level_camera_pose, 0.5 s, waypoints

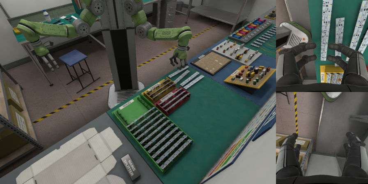R -640 583 810, 0 100 0, 78 0 -62, 126, tips 18 -74 147, 18 74 147, -18 74 147, -18 -74 147. L 268 683 863, -2 100 -1, 60 0 -80, 27, tips 18 22 131, 18 -22 130, -18 -22 131, -18 22 131. Base. Camera 736, -3 74 67, 100 4 0
R340646452500600500578500438126t500500500i500500500m500500500r500500500 L567671466498600499560500420027t500500500i500500500m500500500r500500500 B500500500

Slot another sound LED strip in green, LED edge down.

L574674469500600500560500420027t500500499
